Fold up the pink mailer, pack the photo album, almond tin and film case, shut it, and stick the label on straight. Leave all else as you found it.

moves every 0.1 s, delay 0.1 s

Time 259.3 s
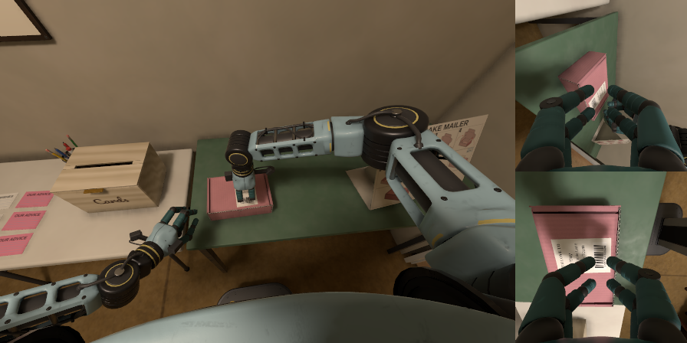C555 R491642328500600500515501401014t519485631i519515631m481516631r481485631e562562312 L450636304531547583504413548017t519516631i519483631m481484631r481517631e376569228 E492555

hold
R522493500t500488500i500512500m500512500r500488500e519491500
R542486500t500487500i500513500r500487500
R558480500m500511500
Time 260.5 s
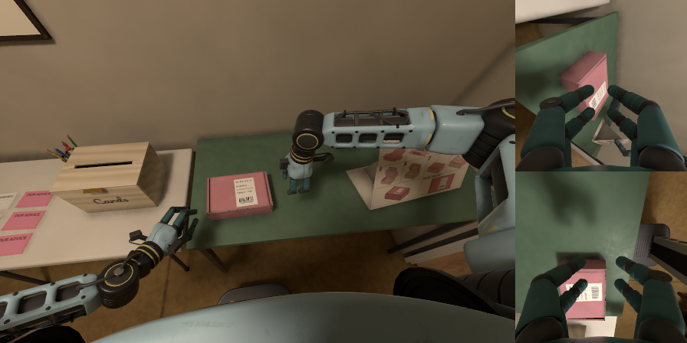C555 R531627329499600501515501401040t519472631i519528631m481528631r481472632e600551300 L450635304531547583504413549017t519516631i519483631m481484631r481517631e376569228 E492555

R501499500
hold
hold
hold
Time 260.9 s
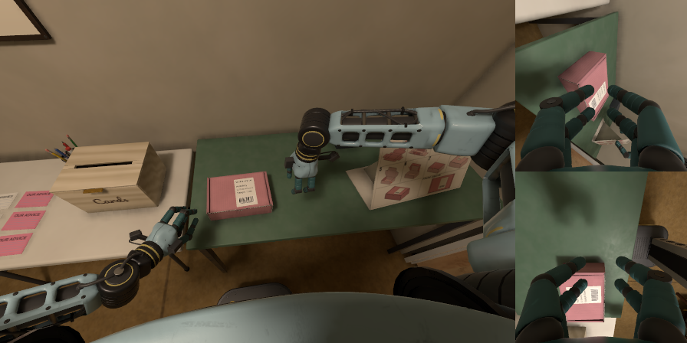C555 R532627329500600500515500401040t519472631i519528631m481528631r481472632e600551300 L450635304531547583504413549017t519516631i519483631m481484631r481517631e376569228 E492555

hold
hold
hold
hold
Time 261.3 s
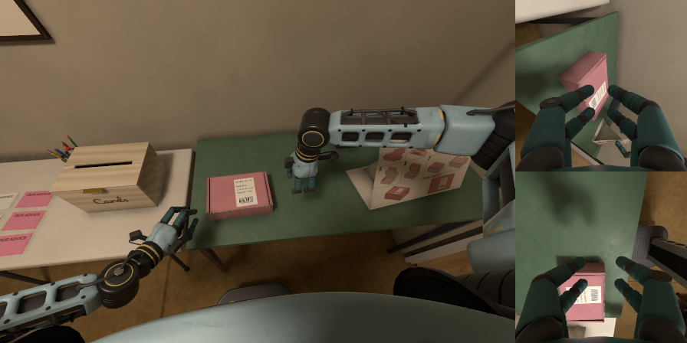C555 R532627329500600500515500401040t519472631i519528631m481528631r481472632e600551300 L450635304531547583504413549017t519516631i519483631m481484631r481517631e376569228 E492555

hold
hold
hold
hold
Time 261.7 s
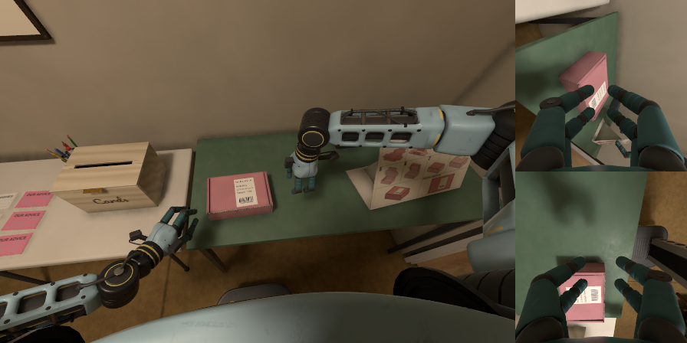C555 R532627329500600500515500401040t519472631i519528631m481528631r481472632e600551300 L450635304531547583504413549017t519516631i519483631m481484631r481517631e376569228 E492555

hold
hold
hold
hold
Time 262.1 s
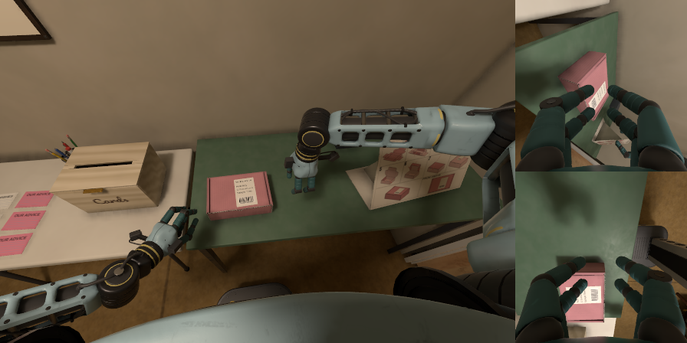C555 R532627329500600500515500401040t519472631i519528631m481528631r481472632e600551300 L450635304531547583504413549017t519516631i519483631m481484631r481517631e376569228 E492555

done
